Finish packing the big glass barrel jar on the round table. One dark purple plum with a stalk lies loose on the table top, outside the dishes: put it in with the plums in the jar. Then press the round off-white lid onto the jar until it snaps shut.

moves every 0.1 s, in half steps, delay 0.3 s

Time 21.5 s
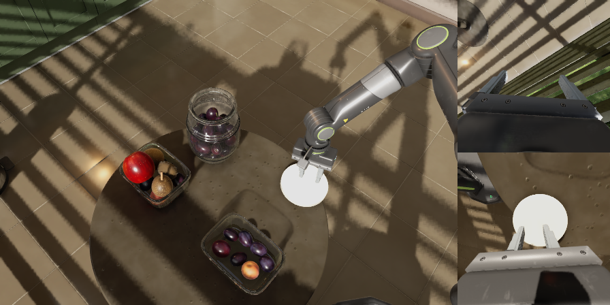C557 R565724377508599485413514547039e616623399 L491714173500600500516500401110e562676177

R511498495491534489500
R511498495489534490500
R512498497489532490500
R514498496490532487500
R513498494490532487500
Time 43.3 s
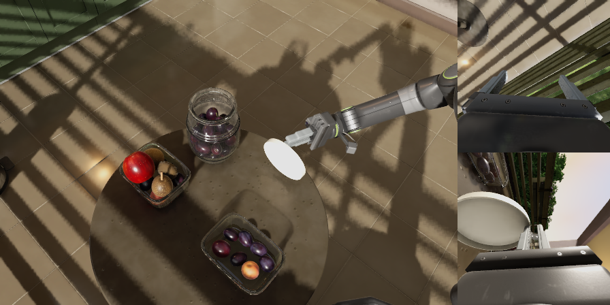C557 R543695387409496459505400498015e640643392 L491714173500600500516500401110e562676177

R502502496
hold
hold
hold
hold
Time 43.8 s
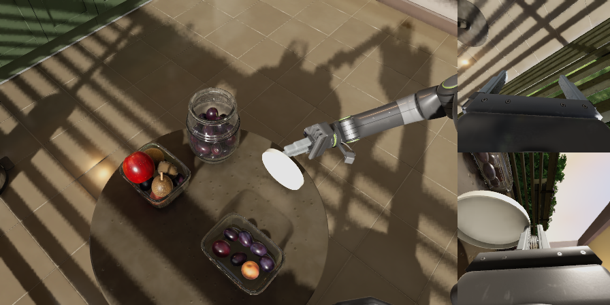C557 R543699383409496458505400498015e641648389 L491714173500600500516500401110e562676177

hold
R502496499500500500497
R502496499500500500496
hold
R503498498
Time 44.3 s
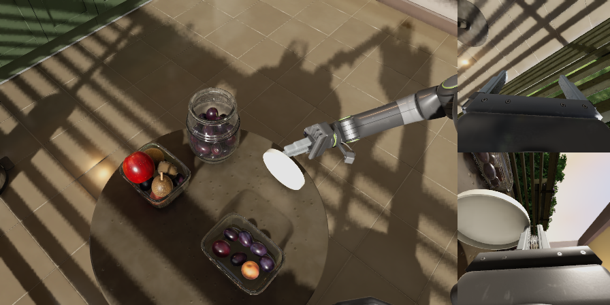C557 R543699383409496458505400498015e641648389 L491714173500600500516500401110e562676177

R503498498501500502497
hold
R502498499500500500497
hold
hold
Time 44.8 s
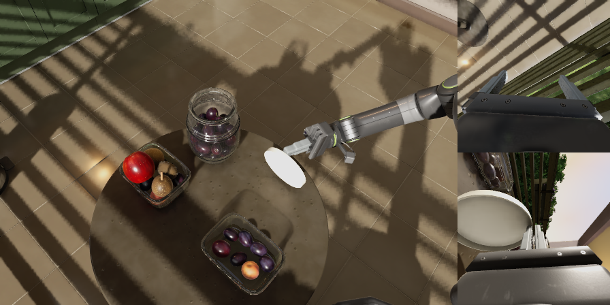C557 R543699383409496458505400498005e641648389 L491714173500600500516500401110e562676177

hold
R504498500499502503500
R507498500498504504500
R513498502495508508500
R518498506494512513500
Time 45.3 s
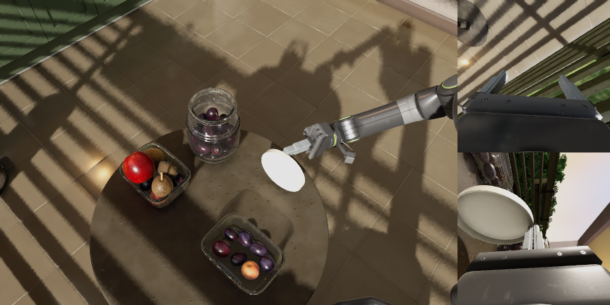C557 R543699383409496458505400498000e641648389 L491714173500600500516500401110e562676177

R521502508492514514500
R523504507492516517500
R525504506490518518500
R525504506490518518500
R525506506492518517500
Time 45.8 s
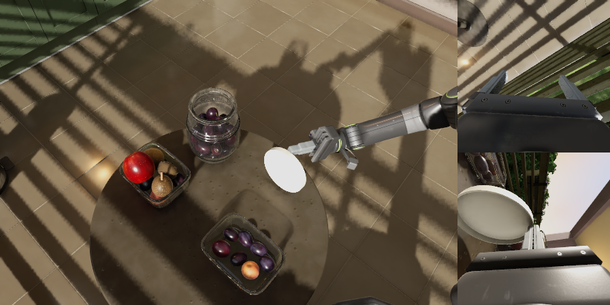C557 R547699384406485468515401502000e645653386 L491714173500600500516500401110e562676177

R524506504492518517500
R523506503490516515500
R520504502492512514500
R514504501496508509500
R509502499497506507500
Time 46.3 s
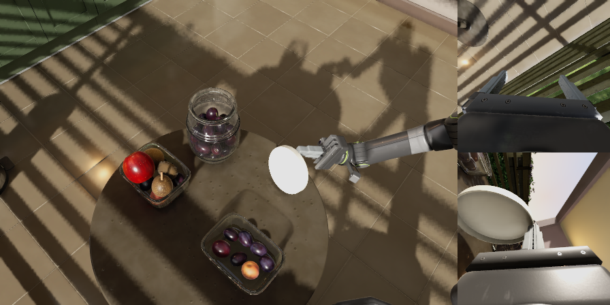C557 R553702386406468487532405507000e650664378 L491714173500600500516500401110e562676177

hold
hold
R502498499
hold
hold
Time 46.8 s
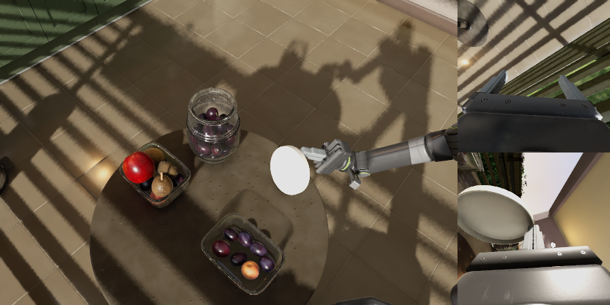C557 R555703387408461494538408508000e651669373 L491714173500600500516500401110e562676177

R502502499
R502506499
R501506497
R501504497
hold
R502498499
hold
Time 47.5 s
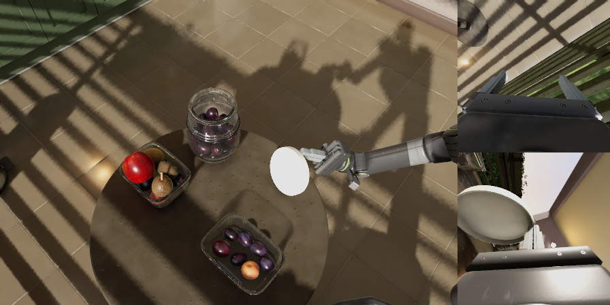C557 R555704387408461494538408508000e650670372 L491714173500600500516500401110e562676177

R502498499
R502498499500500500526
hold
hold
hold
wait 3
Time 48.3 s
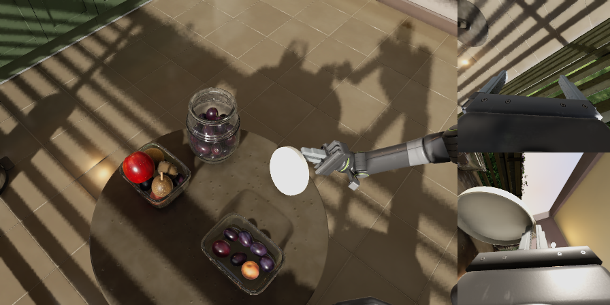C557 R555704387408461494538408508016e650670372 L491714173500600500516500401110e562676177

hold
R508502502501498497500
R518504506503496493500
R524508509504494491500
R528512511504494488500
R532518514505492485500
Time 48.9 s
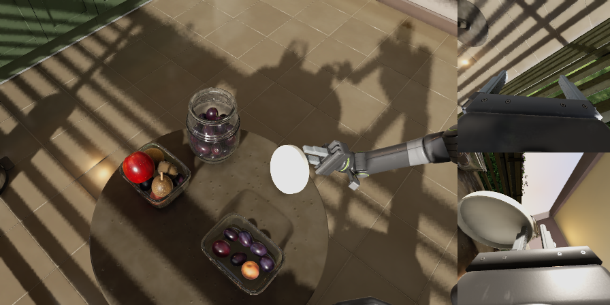C557 R555704387408462493538408508027e650670372 L491714173500600500516500401110e562676177

R532522514506492482500
R529524513506492482500
R525524511505492485500
R522528510504492488500
R521534508505492485500
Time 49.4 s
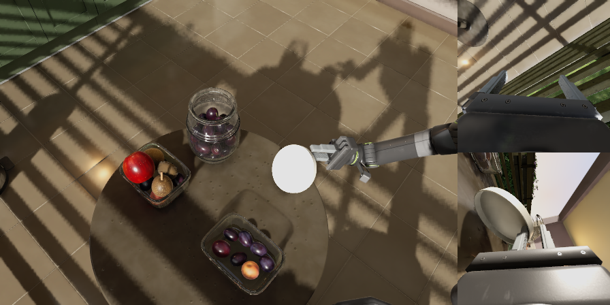C557 R563709390404475485525403506027e653665375 L491714173500600500516500401110e562676177

R520540506505492485500
R518542506505492485500
R512540504505492485500
R509538504505494485500
R508536502504496491500
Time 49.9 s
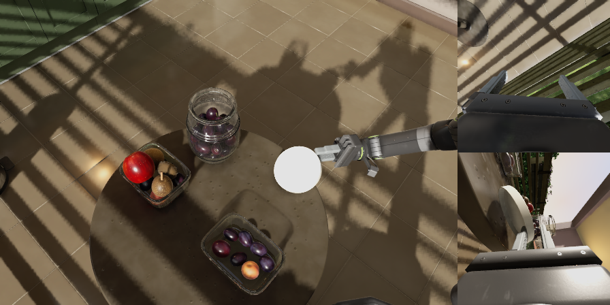C557 R569718393403489477510401503027e652665376 L491714173500600500516500401110e562676177

R508536502
R507534500
R504532500
R502526499
R501518497
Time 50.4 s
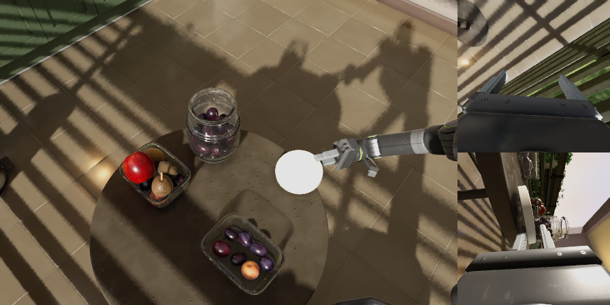C557 R571730395404500472500400500027e647671374 L491714173500600500516500401110e562676177

R502508499
hold
hold
hold
R502498499
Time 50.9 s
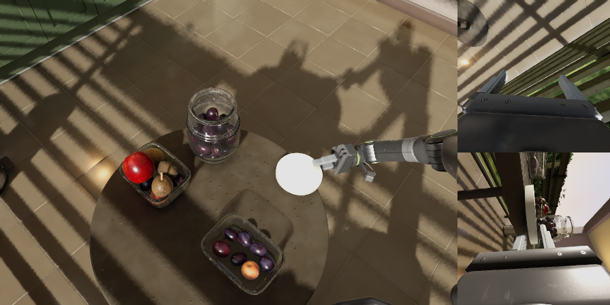C557 R572736395404499472501400500027e642677371 L491714173500600500516500401110e562676177

R503498498
R508498493500498500500
R514500489
R516500488
R513498490499500498500
R508498493
hold
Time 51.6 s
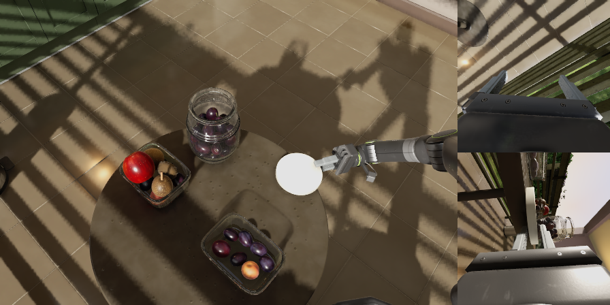C557 R573736394404500471500400500027e643677371 L491714173500600500516500401110e562676177

hold
hold
R502498499501500502486
hold
hold
hold
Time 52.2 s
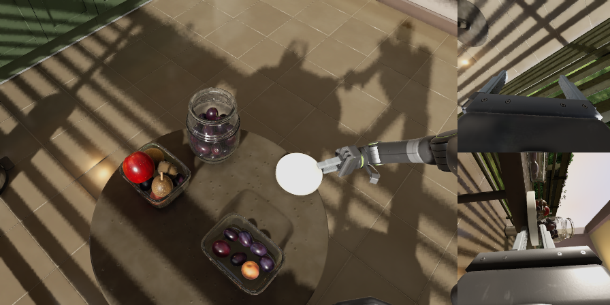C557 R575736392404500471499400501027e645676370 L491714173500600500516500401110e562676177

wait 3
R502498499500500500496
hold
hold
R501486497
R501468497
R502448499
